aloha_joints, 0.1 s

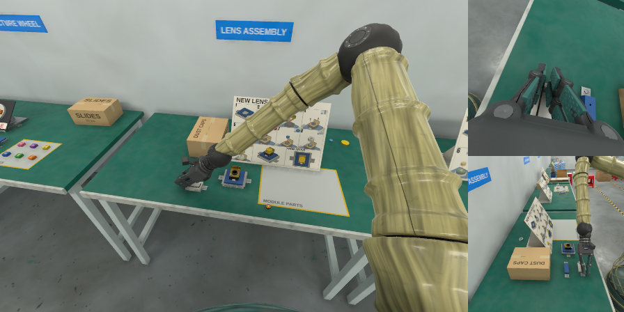R joints 116 24 36 110 -14 3 -60, 737 42 40, 29 65 -71, 91 -41 -1, 11. Torso joints 610. Base. Camera 132 -21 667, 73 -19 -65, -25 -97 0
[2.025, 0.414, 0.633, 1.928, -0.243, 0.045, -1.045, 0.10, 0.610, 0.000, 0.000, 0.000]

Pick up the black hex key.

[2.025, 0.415, 0.633, 1.928, -0.244, 0.045, -1.045, 0.00, 0.610, 0.000, 0.000, 0.000]
